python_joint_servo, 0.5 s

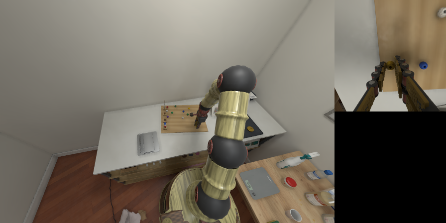R joints 21 33 8 112 0 26 78, 527 -194 888, 1 0 -100, 99 -16 1, 20. Torso joints 260. Base. Head -11 51. Camera 53 172 1747, 62 -12 -77, -19 -98 0
arm.servo_j([0.373, 0.580, 0.141, 1.954, 0.002, 0.447, 1.359])
arm.gripper.move(0.020)
torso.move(0.260)
base.move(0.000, 0.000, 0.000)
head.move(-0.191, 0.882)

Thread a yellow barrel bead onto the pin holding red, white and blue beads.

arm.servo_j([0.154, 0.483, 0.116, 1.968, 0.000, 0.560, 1.579])
arm.gripper.move(0.015)
